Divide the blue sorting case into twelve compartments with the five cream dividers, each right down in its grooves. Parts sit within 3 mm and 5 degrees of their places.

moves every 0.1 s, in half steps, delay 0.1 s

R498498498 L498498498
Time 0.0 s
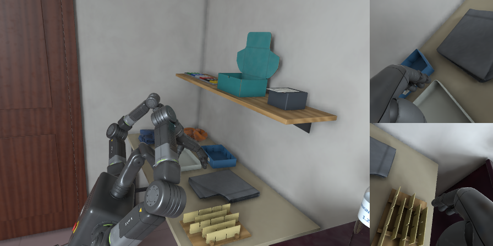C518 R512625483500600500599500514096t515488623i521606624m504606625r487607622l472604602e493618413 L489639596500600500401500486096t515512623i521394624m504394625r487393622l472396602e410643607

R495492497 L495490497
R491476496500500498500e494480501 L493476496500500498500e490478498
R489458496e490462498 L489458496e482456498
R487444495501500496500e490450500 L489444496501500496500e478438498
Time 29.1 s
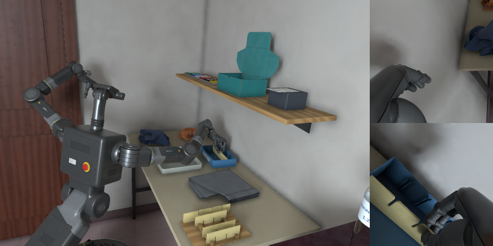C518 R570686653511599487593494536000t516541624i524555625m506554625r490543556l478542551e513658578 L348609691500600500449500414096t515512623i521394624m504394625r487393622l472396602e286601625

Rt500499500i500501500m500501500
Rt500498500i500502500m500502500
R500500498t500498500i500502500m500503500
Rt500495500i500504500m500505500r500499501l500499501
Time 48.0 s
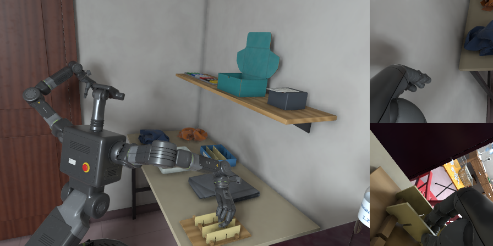C518 R549686474473594477542490410000t515539624i524554626m506553625r490540563l479540557e487611475 L348608690500600500449500414096t515512623i521394624m504394625r487393622l472396602e286601625

R500440502
R500436500i499494497r500500497l501501498
R500444502
R500466502r500501497l500501498
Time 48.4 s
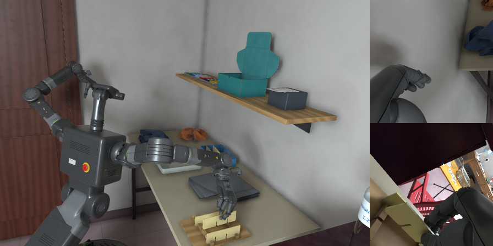C518 R549675474473594477542490410000t515539625i524553626m507553626r490540560l479540554e484608475 L348608690500600500449500414096t515512623i521394624m504394625r487393622l472396602e286601625

hold
hold
Rr499501499l500501498
hold
R500498502
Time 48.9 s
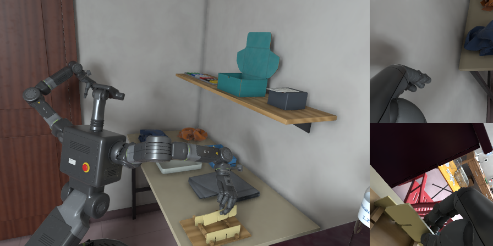C518 R549671474473594477542490410000t515539625i525553625m507553626r490542557l478542551e483607475 L348608690500600500449500414096t515512623i521394624m504394625r487393622l472396602e286601625

R500498518498496500500i498495499m499494497r500501499
R502496549500488500500e512506502
R506496585500476502500e521510508
R507494609500466502500e528496522
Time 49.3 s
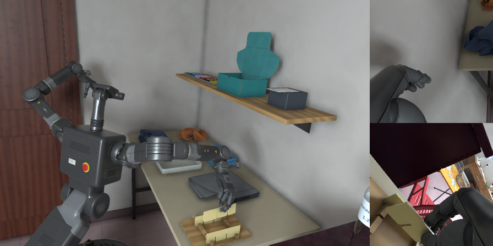C518 R549670481474594476547490412000t515539625i524553626m507553626r490542556l478542551e484607475 L348608690500600500449500414096t515512623i521394624m504394625r487393622l472396602e286601625

R508496626500458502500e532484533
R507496628500452502500e535494531
R505500629499446504500
R505500627499442504500
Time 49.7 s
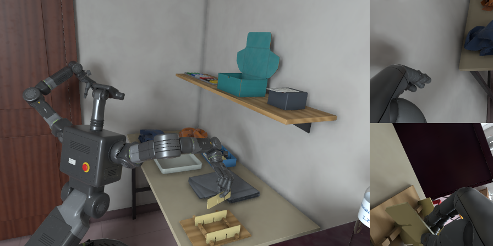C518 R551670506482593467573490432000t515539625i524553626m507553626r490542556l478542551e491606481 L348609690500600500449500414096t515512623i521394624m504394625r487393622l472396602e286601625

R506498624500440502500
R505498617500440502500
R504500613500440502500
R505500609498440502500
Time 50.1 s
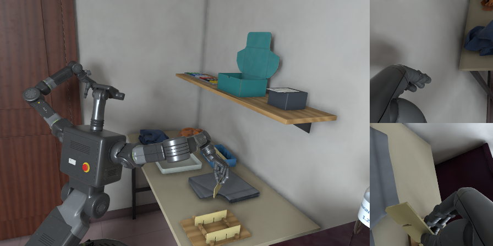C518 R553670532496592461595492470000t515539625i524553626m507553626r490542556l478542551e499611486 L348608690500600500449500414096t515512623i521394624m504394625r487393622l472396602e286601625

R505500607498440502500
R504500603498442502500
R504500603498440502500
R504498603500440500500
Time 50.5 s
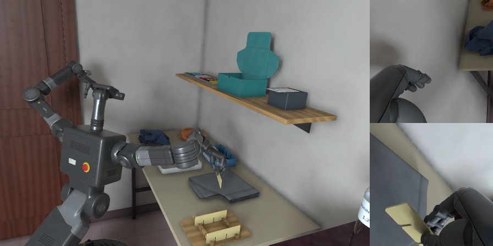C518 R554670555512591460599493514000t515539625i524553626m507553626r490542556l478542551e508619492 L348608690500600500449500414096t515512623i521394624m504394625r487393622l472396602e286601625

R505498599500440500500e527536528
R507500599498440500500e521512529
R507500599498440500500e513482535
R505498601498440500500
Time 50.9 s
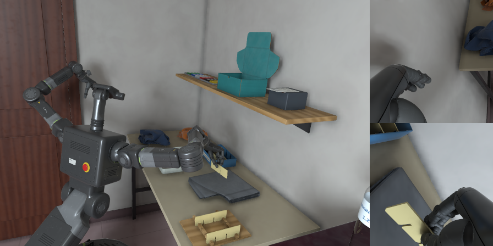C518 R556670577528591468583494555000t515539625i524553626m507553626r490542556l478542551e514626499 L348608690500600500449500414096t515512623i521394624m504394625r487393622l472396602e286601625

R504496603498440498500
R506498603500438498500
R508500605500440500500
R509498610500440500500
